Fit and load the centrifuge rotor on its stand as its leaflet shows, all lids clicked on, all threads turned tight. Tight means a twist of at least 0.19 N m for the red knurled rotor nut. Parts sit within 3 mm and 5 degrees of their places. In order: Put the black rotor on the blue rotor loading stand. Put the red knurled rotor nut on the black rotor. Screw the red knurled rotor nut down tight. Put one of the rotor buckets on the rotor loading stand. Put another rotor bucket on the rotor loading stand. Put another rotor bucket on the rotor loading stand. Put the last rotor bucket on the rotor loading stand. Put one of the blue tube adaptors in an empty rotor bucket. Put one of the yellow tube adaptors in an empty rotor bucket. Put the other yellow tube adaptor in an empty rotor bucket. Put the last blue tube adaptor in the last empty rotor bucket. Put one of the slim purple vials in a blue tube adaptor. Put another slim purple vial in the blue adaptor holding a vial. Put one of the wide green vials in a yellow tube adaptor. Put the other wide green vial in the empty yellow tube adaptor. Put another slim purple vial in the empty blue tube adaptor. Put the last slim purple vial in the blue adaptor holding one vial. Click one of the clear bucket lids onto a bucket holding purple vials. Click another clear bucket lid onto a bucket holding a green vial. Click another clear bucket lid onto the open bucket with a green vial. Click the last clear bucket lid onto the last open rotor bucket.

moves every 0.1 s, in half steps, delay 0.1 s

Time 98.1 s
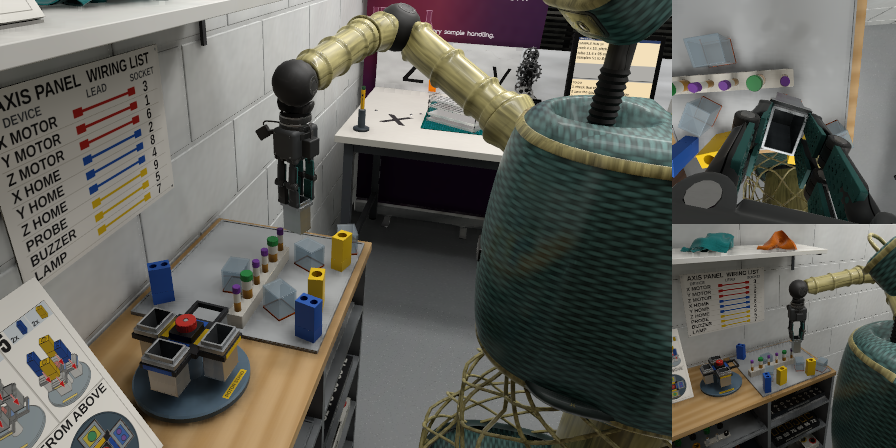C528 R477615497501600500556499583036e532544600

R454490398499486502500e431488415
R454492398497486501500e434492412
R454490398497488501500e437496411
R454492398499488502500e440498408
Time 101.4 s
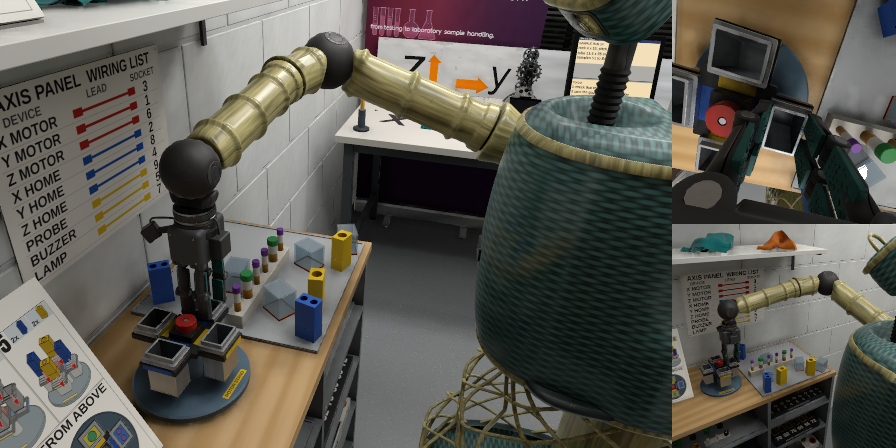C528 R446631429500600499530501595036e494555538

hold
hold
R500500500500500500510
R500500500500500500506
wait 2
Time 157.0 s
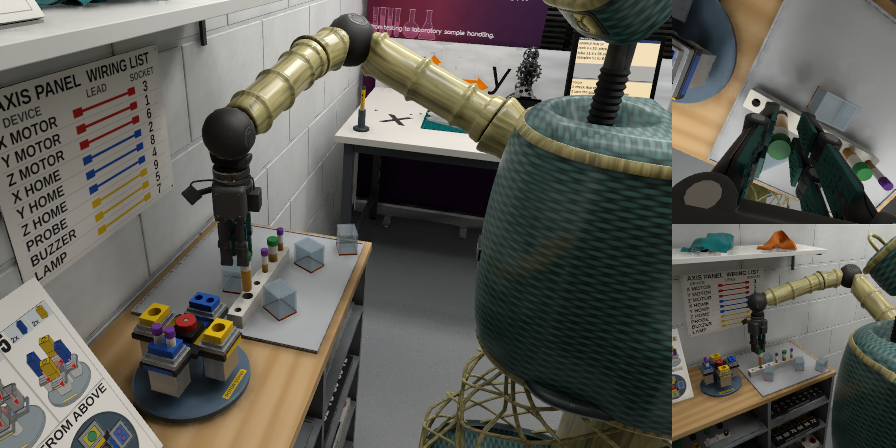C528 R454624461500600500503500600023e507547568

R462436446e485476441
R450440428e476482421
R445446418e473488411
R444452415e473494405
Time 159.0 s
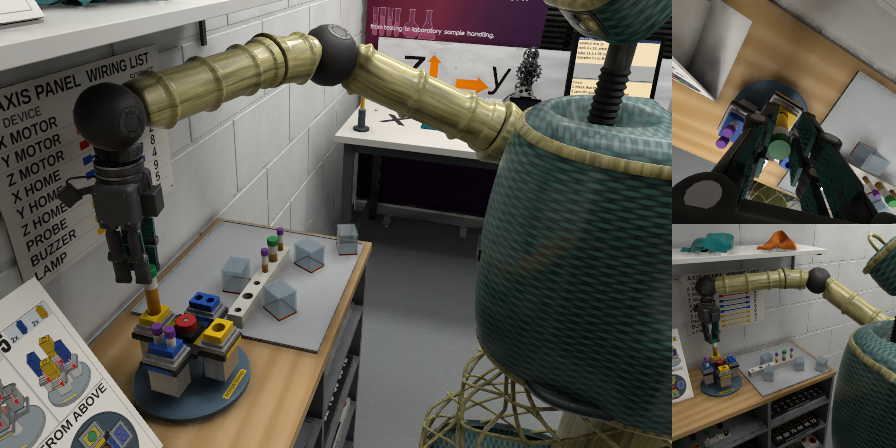C528 R425610420500600500504500600023e494548518

R500530500
R499530502
R500536500
R501542498
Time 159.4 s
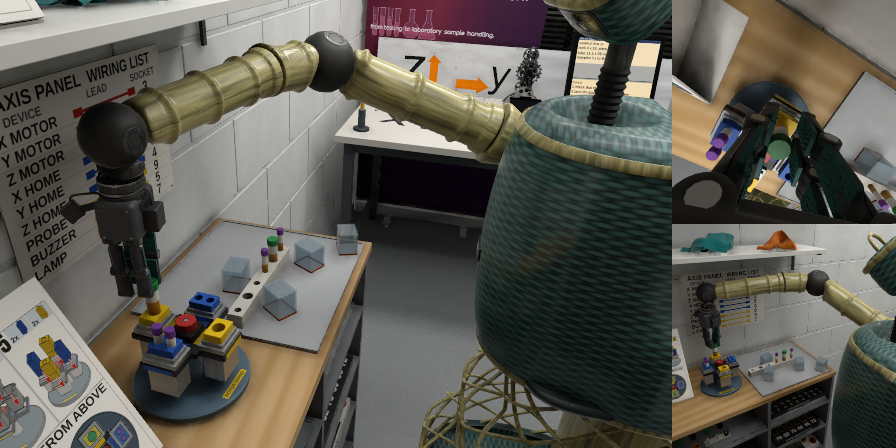C528 R425617420501600500504500600023e493551519

R500534500e494518504
R500518500
R502506501
hold
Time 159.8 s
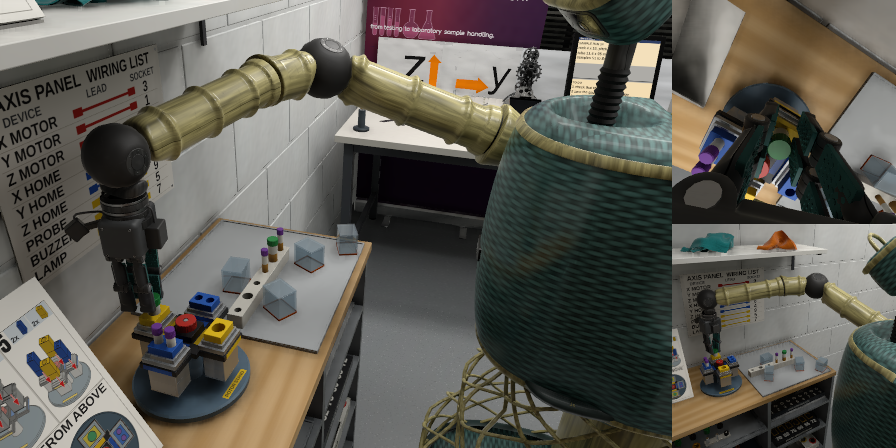C528 R425623420501600500504500600023e492555519

R500500500
hold
R500500500500500500510
R500500500499500502507
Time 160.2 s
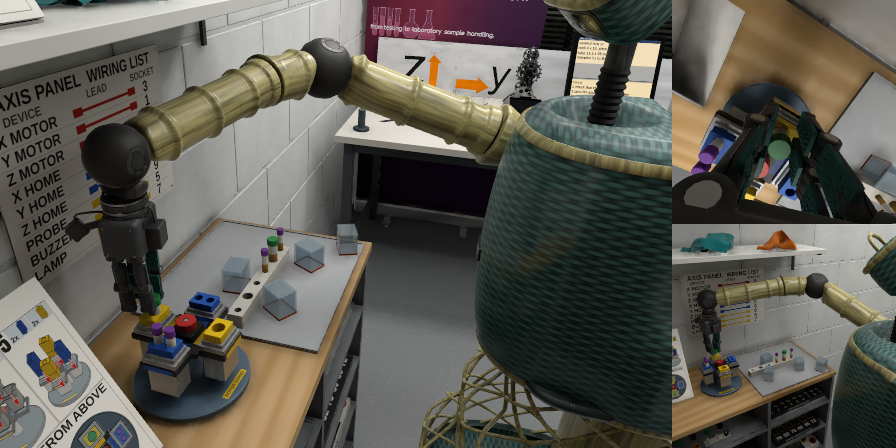C528 R425623420501600500504500600023e492555519

hold
hold
hold
hold
R500484500
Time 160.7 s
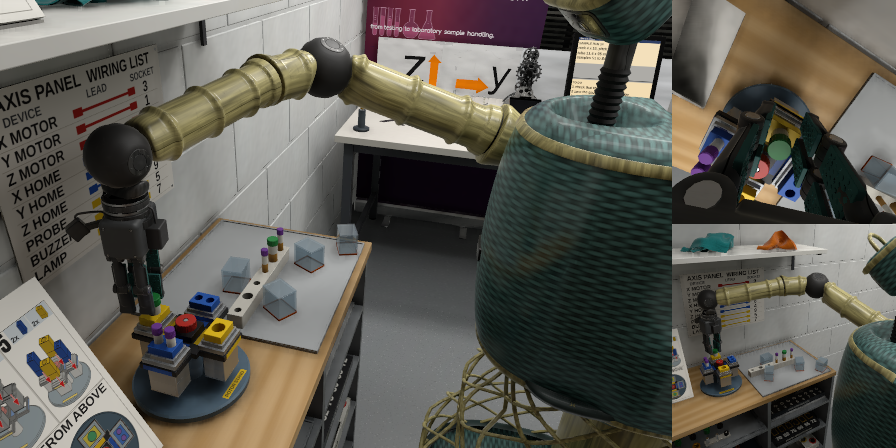C528 R425623420500600499504501600030e492555520

R502468501
R507452511e509480512
R514450526501500498506e512476530
R529474555501504498500e513478562
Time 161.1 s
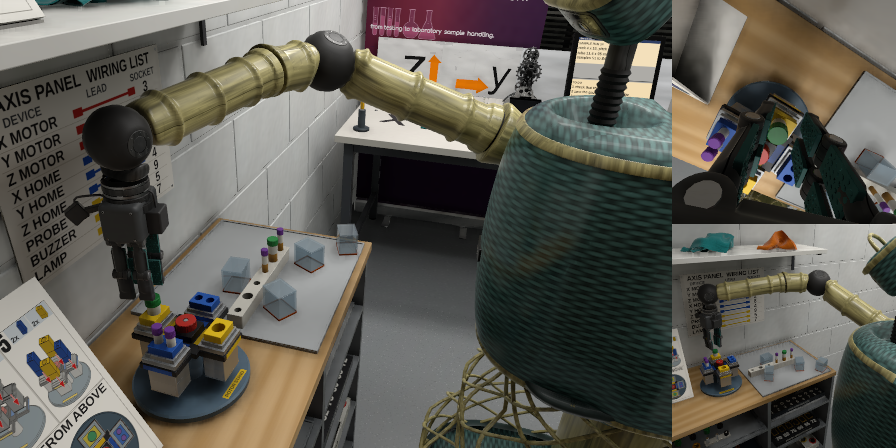C528 R426614422500600499504501600034e494550522

R541504579500506500500e516482591
R545522593500506500500e519492605
R546526596501506498500e524492603
R547526592501506498500e527494600
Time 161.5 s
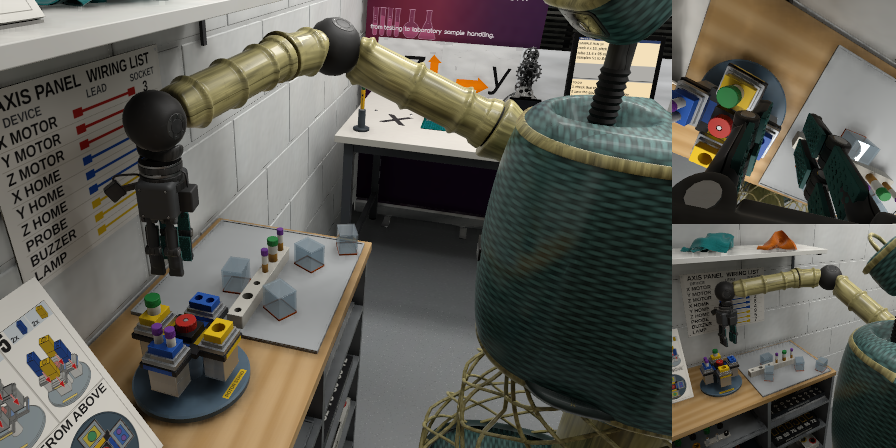C528 R434616439499600499508501600036e497547538

R547526592501506498500e530498598
R546528594501506498500e533500595
R548528594501506498500e538502595
R548526594501506498500e541504592
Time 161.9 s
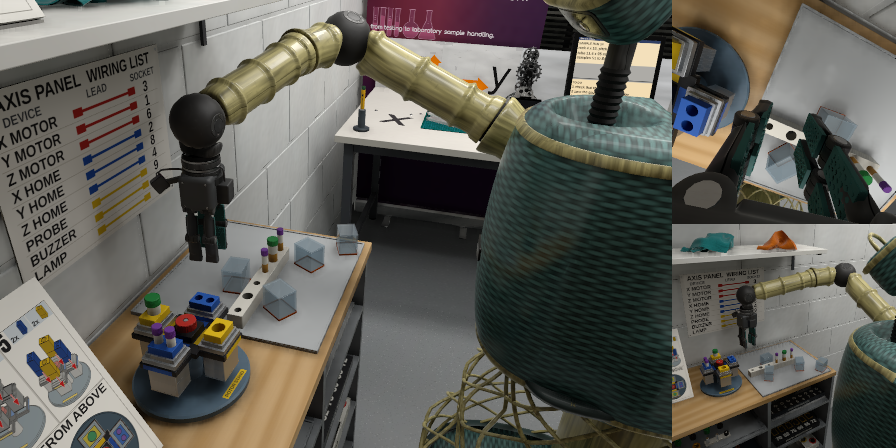C528 R446623461499600499513501599036e506547564

R546526594501506498500e544504589
R546526594501506498500e547506587
R547526592501506498500e548508584
R545526591501506498500e551510581
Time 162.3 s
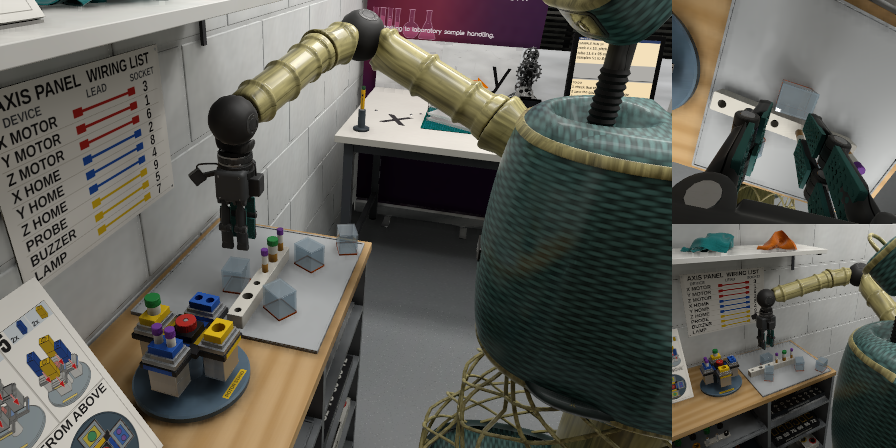C528 R456629481500600499518501598036e516548584

R542524584501504498500e550512574
R532518563501504498500e539510555
R522512540e524506532
R510506519
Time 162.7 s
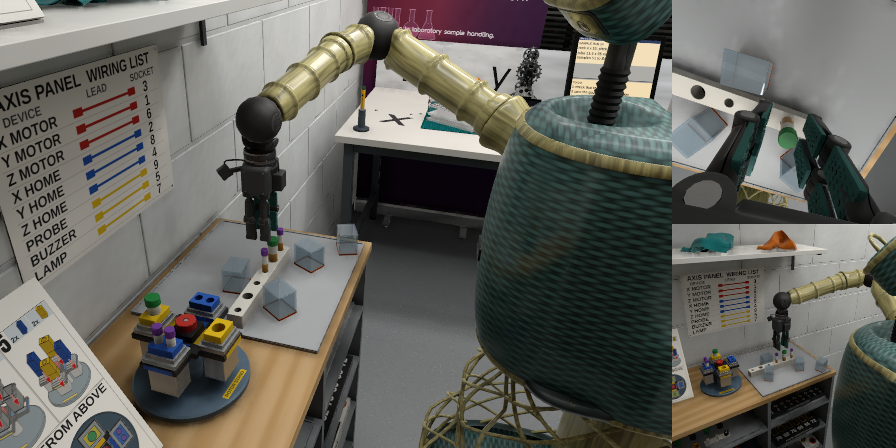C528 R463633496500600499520501598036e525550596

hold
hold
hold
R498512499
R498526499
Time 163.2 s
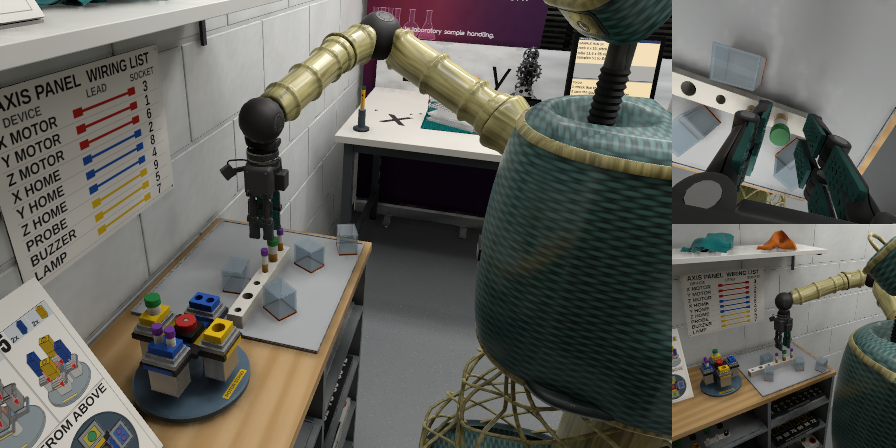C528 R463633496500600500520500598036e525550597

R500532500
R501526498e493516502
R501514498
R500504500
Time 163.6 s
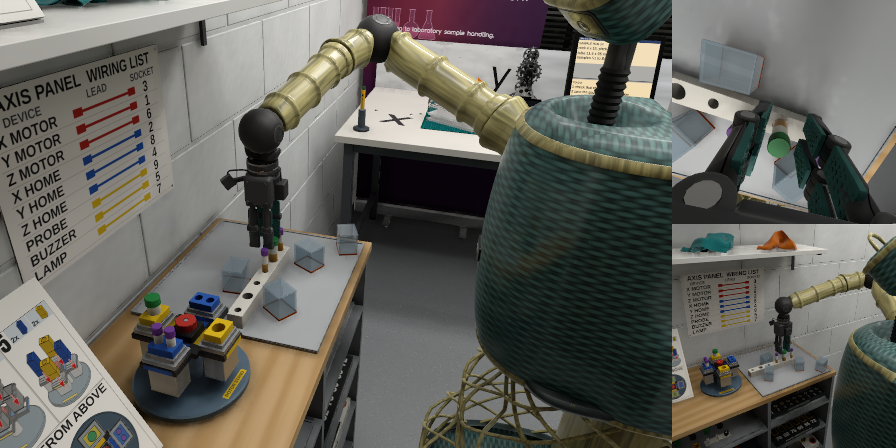C528 R463639496501600500520500598036e524552597

hold
R500498500500502500483
R500500500
R500500500500500500500
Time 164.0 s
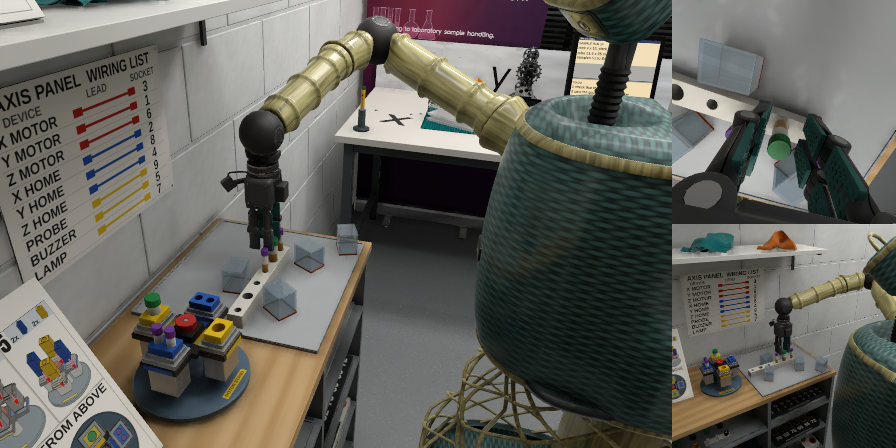C528 R463639496500600500521500598035e524553597

hold
hold
R501500498500500500495
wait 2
R500484500
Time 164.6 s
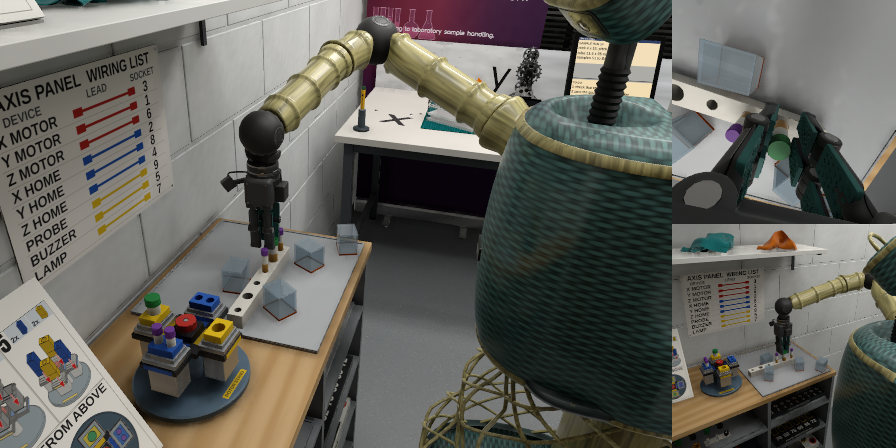C528 R463639496500600500521500598023e524553597

R500464500
R500442500e513478500
R501432498e513474499
R498430493e511470493
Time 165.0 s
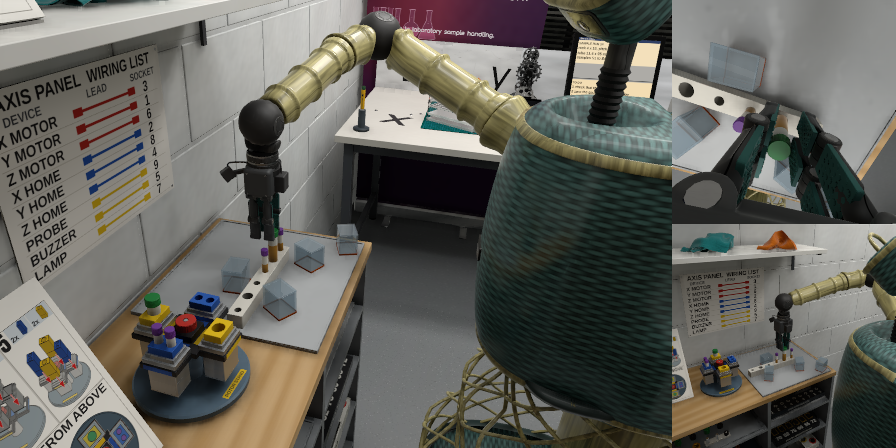C528 R463630496500600500521500598023e526548597

R498430482e506468485
R494440457500498500500e487472465
R489452430500496500500e471474447
R487470408501494498500e454480428
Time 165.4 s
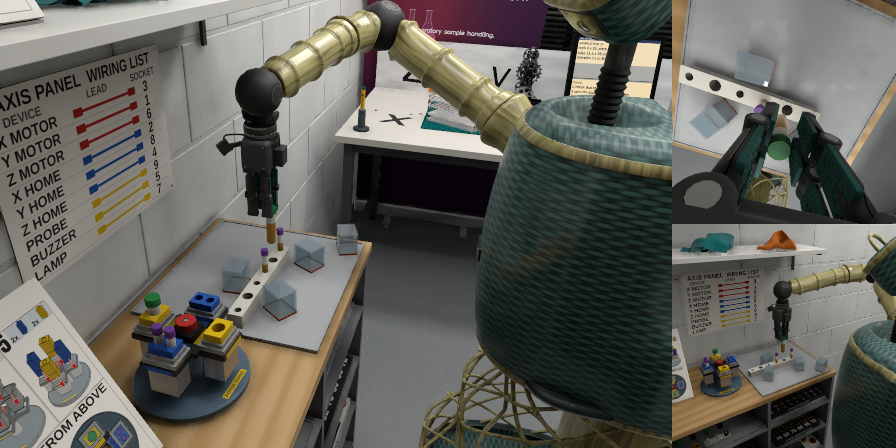C528 R462616490500600499520501598023e524542590

R486482395500494500500e449482417
R485488390499494502500e450486411
R486488388499492502500e452490410
R486486388500492500500e455492407
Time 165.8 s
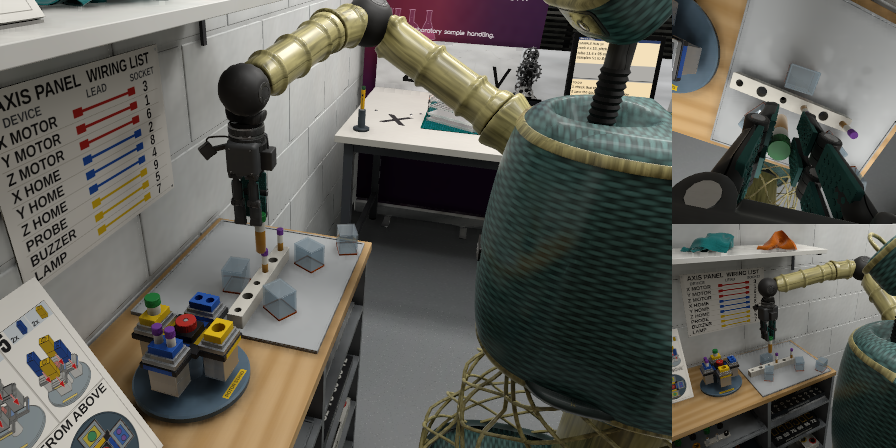C528 R460612471501600500516500599023e516539576

R485488390500494500500e460494406
R485488390497494501500e464496406
R485486390497494501500e467498405
R485486390499494502500e470500402
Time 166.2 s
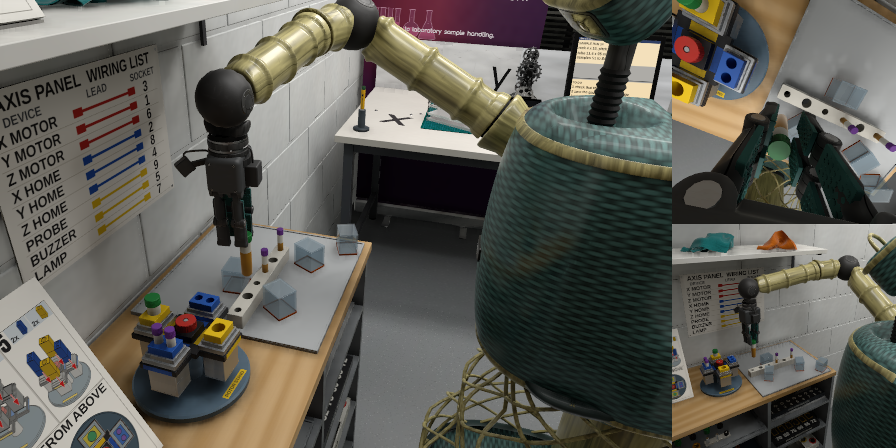C528 R456609443501600500510500599023e505537549

R485488390499494502500e475502401
R486486393499494502500e479502401
R488488400499494502500e483504406
R491496426e489506430
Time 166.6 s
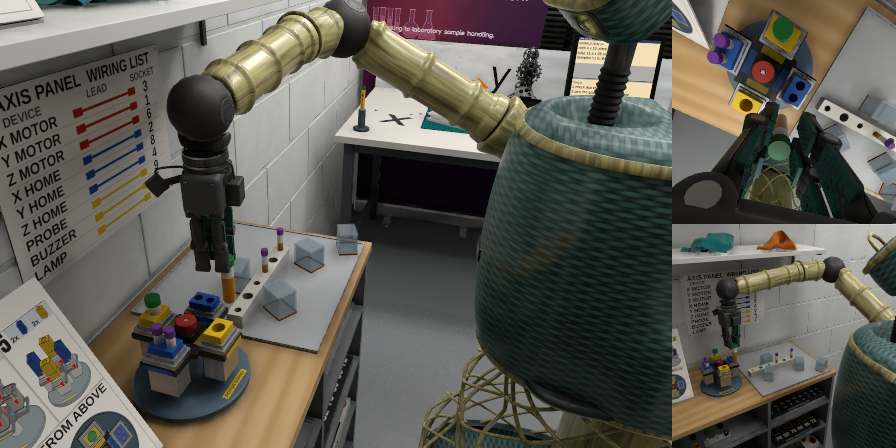C528 R453607423501600500506500600023e500538532

R493502455497498501500e494508459
R496502482497498501500
hold
hold
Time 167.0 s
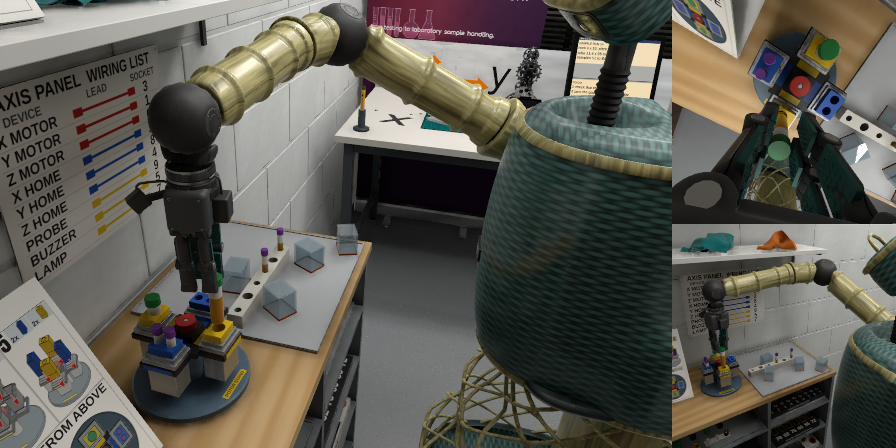C528 R452607411501600500504500600023e499539522

hold
R499506502
R500512500
R500514500
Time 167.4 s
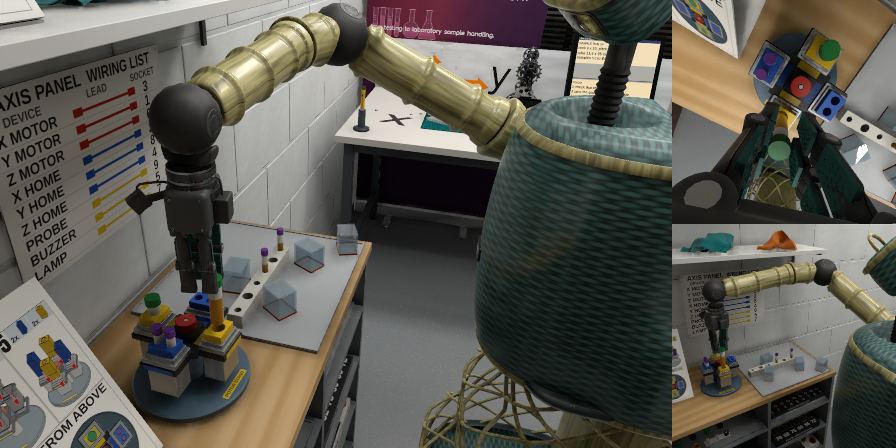C528 R452607411500600499504501600023e499539522

R500516500
R500520500
R500526500e492516499
R500530500
